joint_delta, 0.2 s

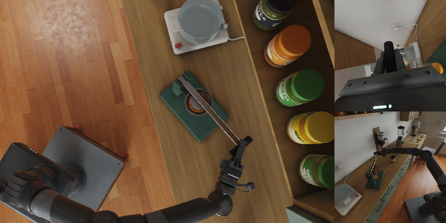R joints 80 57 40 58 67 55 -19, 618 -624 235, 99 14 0, 0 -1 -100, 26. Camera 482 -384 1383, 9 4 -100, 50 -86 1

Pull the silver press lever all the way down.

R501513501503500499485474
